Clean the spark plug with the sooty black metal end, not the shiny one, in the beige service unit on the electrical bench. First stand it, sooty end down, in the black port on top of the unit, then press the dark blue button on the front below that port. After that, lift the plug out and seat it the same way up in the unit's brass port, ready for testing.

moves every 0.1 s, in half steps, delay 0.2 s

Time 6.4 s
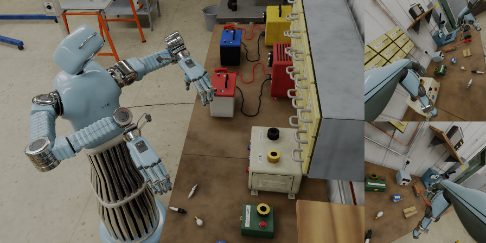C541 R455734438500600500557500418108t516523626i525655627m507655627r489656622l472656603e364696438 L493719534500600500443500582108t516477626i525345627m506345627r489344622l472344603e468720624

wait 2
Lr500512503l500503502
Lr499547501l502530515
Li501500500r500579477l507571508
Lr501575450l509587472
Lr501543453l504559448
Lr501512477l502522458
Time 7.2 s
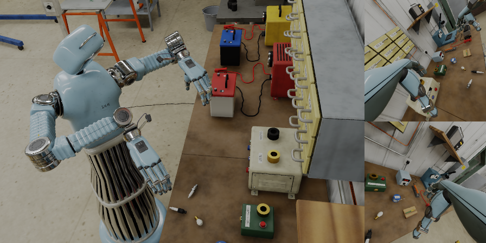C541 R455734438500600500557500418108t516523626i525655627m507655627r489656622l472656603e364696438 L493719534500600500443500582108t516477626i525345627m506345627r488394621l475379618e468720624

Lr501501496l501503482
Lr501501497l502500497
L494510490500504500500t500489502i500512500m500512500r501501495l501500494
L487528471500510500500t500488500
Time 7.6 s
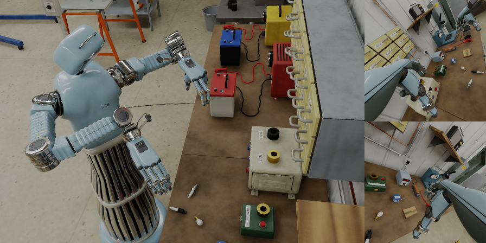C541 R455734438500600500557500418108t516523626i525655627m507655627r489656622l472656603e364696438 L493719534500600500443500582108t516477627i526345627m506345627r490436577l479439569e468720624

L479548452500516500500i500512500m500512500
L472562438500522500500t500488500i500512500m500512500
L467570431500526500500i500512500m500512500
L468572429498526501500i500512500m500512500
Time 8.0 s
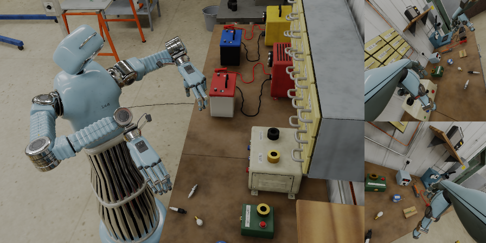C541 R455734438500600500557500418108t516523626i525655627m507655627r489656622l472656603e364696438 L490727526500600500451500587090t516465627i526358627m506358627r491437572l479439563e469721623

L468572427497526499500t500495498i500512500m500512500
L467572427497526499500t500496499i500512500m500512500
L467572427498526501500t500489500i500512500m500512500
L468572429498524501500t500488500i500505500m500510500
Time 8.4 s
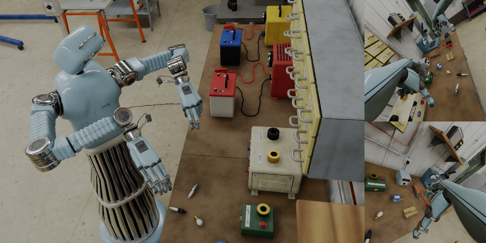C541 R455734438500600500557500418108t516523626i525655627m507655627r489656622l472656603e364696438 L484741513500600501467499594068t516457628i526373627m506372627r491437572l479439563e472719619

L468572429497524499500t500488500i500505500m500505500
L469572431496526500500t500488499i500504500m500503500e532542434
L468572429496526501500t500499500i500502500e525584432
L468572429498526501500t500494500i499506499m500506499r500500497l501500497
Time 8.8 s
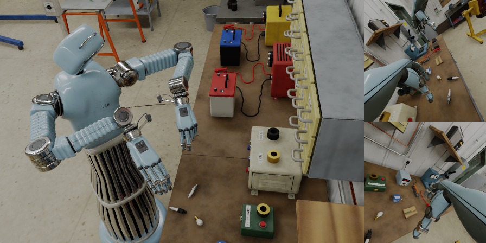C541 R455734438500600500557500418108t516523626i525655627m507655627r489656622l472656603e364696438 L477757497500600501485499599044t516445628i526383627m506385627r491437572l479439563e480714609

L468572429499526498500t500499500i500501500m500501500r499500500l501500500
L466574429497526499500t500492499i500504499m500503499r500500498l501500498
L468576429498526501500t500498499i500498500m501498500r500500502l501500501
L469578431498524501500t500498500i500501500m500501500r500499500l501500500
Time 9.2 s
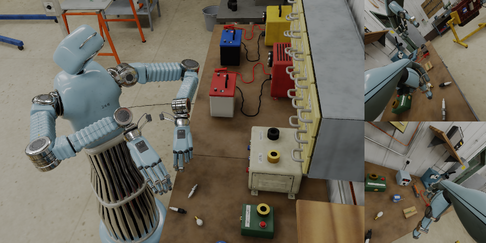C541 R455734438500600500557500418108t516523626i525655627m507655627r489656622l472656603e364696438 L471773482500600501505499600033t516438628i525389627m506389627r491437570l479439562e485731593

L470576434497524499500i500498501m500498501r500500501l501500501
L473574440497524499500
R498498501 L479568452499520498500
L485558467500512500500t500500499
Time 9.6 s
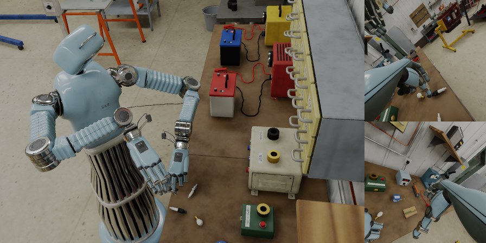C541 R455734438500600500557500418108t516523626i525655627m507655627r489656622l472656603e364696438 L464790466500600500524500597030t516435627i525388627m507388627r491437571l480439562e483745576

L491540482500506500500
L497518493
hold
L500500500t500501500
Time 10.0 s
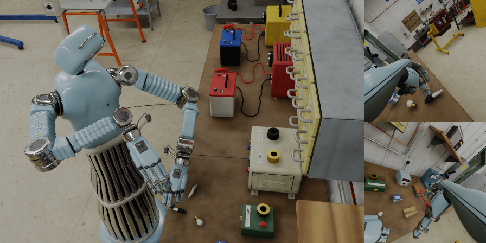C541 R455734438500600500557500418108t516523626i525655627m507655627r489656622l472656603e364696438 L460802459500600501534499594031t516435627i526387628m507387627r491437571l480439563e480751567

hold
L498512501t500496502m500501500
L499536503498502501500t500495499i500503499m500503499r499500499l500500499
L499552503t500498500i500505500m500504500r499500500l501500500
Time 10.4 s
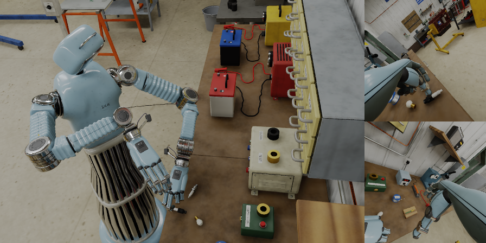C541 R455734438500600500557500418108t516523626i525655627m507655627r489656622l472656603e364696438 L461803458500600500534500594031t516434627i526387628m507387627r491437571l480439563e480751567

L500552500t500497500i500501500m500501500
L501542502t500491500i500503500m500504500r500500498l501500498
L500528500t500498500m500501500r500499500l501500500
L500516500t500497499i500504499m500504499r500500497l501500497
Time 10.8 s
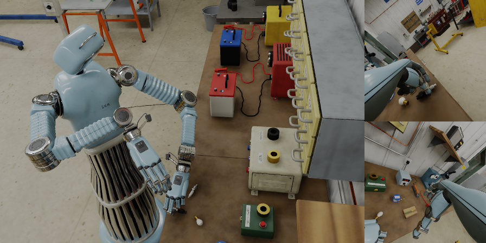C541 R455734438500600500557500418108t516523626i525655627m507655627r489656622l472656603e364696438 L460815459499600500535501594020t517427628i526390627m507391627r490437571l479439562e477756566

Lt500505501i500500501m500499500r500500502l501500501
Lt500504501i500499500m500499500
hold
hold
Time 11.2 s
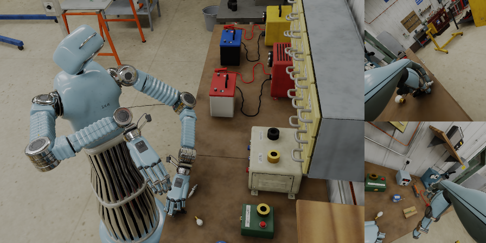C541 R455734438500600500557500418108t516523626i525655627m507655627r489656622l472656603e364696438 L461817459500600500535501594017t516426628i526392627m507392627r491438570l479439561e476757566

Lt500496498i500505500m500505500
hold
Li500505500
Lt500494499i500505500m500504500
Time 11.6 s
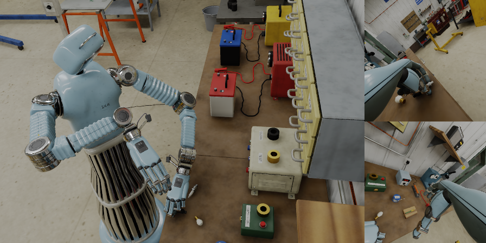C541 R455734438500600500557500418108t516523626i525655627m507655627r489656622l472656603e364696438 L461817459500600500535500594017t516427627i526394627m507394627r491438572l480439562e476757566

Li500505500m500504500
Lt500496500i500505500m500504500
Lt500500499i499500500m501500500r500499499
Lt500497498i499501499m500501499r500500497l501500498
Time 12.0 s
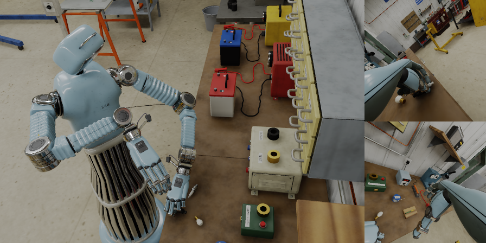C541 R455734438500600500557500418108t516523626i525655627m507655627r489656622l472656603e364696438 L461817459500600500535500594008t516423626i526399627m507398627r491438572l480439562e476757566

Lt501494497i499502499m500502499r500501496l501500496
Lr500500496
L501486502498498501500i500503499m500503499r500500496l501500496
L501460504497496503500r499500496l501500497
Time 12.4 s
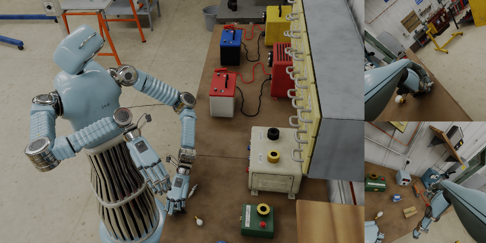C541 R455734438500600500557500418108t516523626i525655627m507655627r489656622l472656603e364696438 L461817459500600500535500594007t516422626i525399627m507398627r491438569l480439560e476757566

L511436511494490511500r499500496l500500497
L523422521488482518500t500495499r499500496l500500497
L534420534483478524500
L543426544483476524500m499504499r500500496l500500497
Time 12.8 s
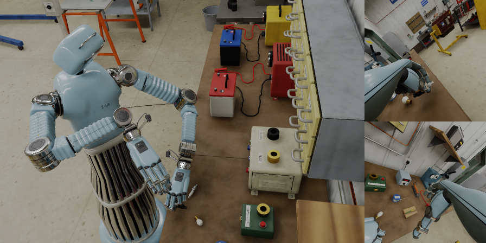C541 R455734438500600500557500418108t516523626i525655627m507655627r489656622l472656603e364696438 L462807460494600495529506595007t516422626i526399627m507398627r491438564l479439556e478755569

L549432550483476524500
L551434549483476524500t501495498i499504499r500499498l500499497
L551436549484476525500r499498498
L552436551484476525500
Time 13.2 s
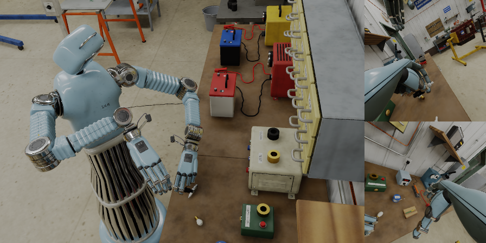C541 R455734438500600500557500418108t516523626i525655627m507655627r489656622l472656603e364696438 L471790469480596480509522597007t516422626i526399627m506399627r491439560l478439553e479749586

L552438551483476524500
L554440550483478524500r500498499
L558444551483478524500
L562448551481476524500
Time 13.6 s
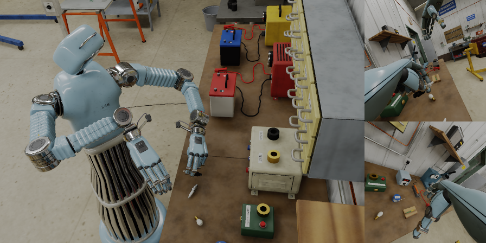C541 R455734438500600500557500418108t516523626i525655627m507655627r489656622l472656603e364696438 L482776479468588464487534593007t516422626i525400627m506399627r490437558l478438551e475746601

L566452549481474524500
L569458551483476524500
L571462552483476524500
L575468550483476524500e476514516
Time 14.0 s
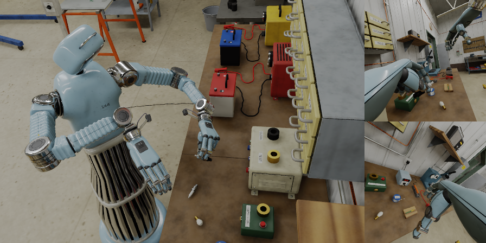C541 R455734438500600500557500418108t516523626i525655627m507655627r489656622l472656603e364696438 L495764489461575447464541584007t516422626i525400627m506399627r491436558l478438551e467748610

L578474547483476524500e482514509
L580480546483476524500e485518501
L582486546483476524500e488518496
L584492545483476524500e490518491
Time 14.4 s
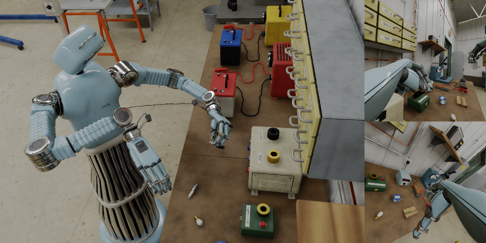C541 R455734438500600500557500418108t516523626i525655627m507655627r489656622l472656603e364696438 L512757499460561431443542570007t516422626i525400627m506399627r490436558l478438551e462752613

L583496543483476524500e495516487
L582500541483474524500e499514485
L583502539483474524500e504512481
L583504539483476524500e509510479
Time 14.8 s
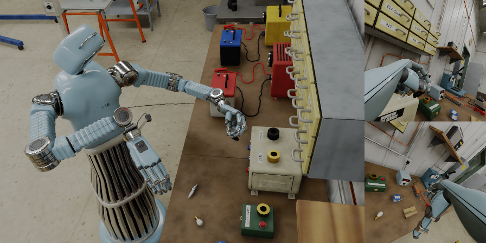C541 R455734438500600500557500418108t516523626i525655627m507655627r489656622l472656603e364696438 L530754509464544418424538553007t516422626i525400627m506399627r490436558l478438551e460755612

L583504539483476524500e512506480
L583504539483474524500e514502480
L583504537483474522500e517498478
L581504537485474521500e521494477
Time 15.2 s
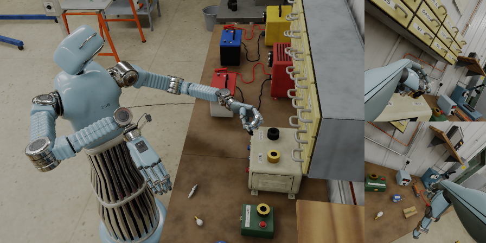C541 R455734438500600500557500418108t516523626i525655627m507655627r489656622l472656603e364696438 L550754517473527407410529534007t516422626i525400627m506399627r491436558l478438551e462757607

L580504536485476523500e522492474
L580500536485476523500e523494470
L571502533486478520500
L557502525489482517500
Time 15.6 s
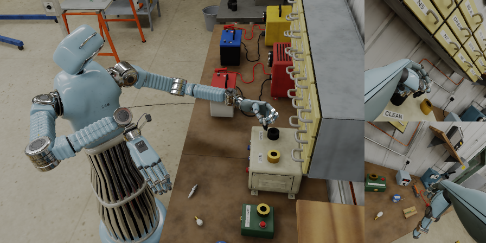C541 R455734438500600500557500418108t516523626i525655627m507655627r489656622l472656603e364696438 L568755525487511401402515514007t516422626i525400627m506399627r490436558l478438551e467757602

L539500517494488511500
hold
L503498501500496500500
hold
